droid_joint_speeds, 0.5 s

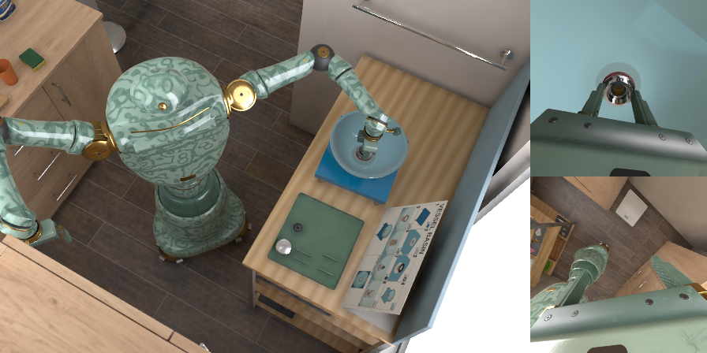R joints 15 132 -4 105 164 -103 40, 344 -454 373, 0 0 -100, 0 -100 0, 110. L joints 65 102 -71 89 -111 94 -162, 300 644 143, 1 0 -100, 86 -51 0, 47. Torso joints 356. Base. Camera 971 -50 1808, -38 17 -91, 36 93 2

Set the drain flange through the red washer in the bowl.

[0.01, 0.00, 0.00, 0.00, 0.00, 0.00, 0.00, 0.00, 0.00, 0.00, 0.01, 0.01, -0.02, 0.01, 0.00, 0.44, 0.000, 0.000, 0.000, 0.000]
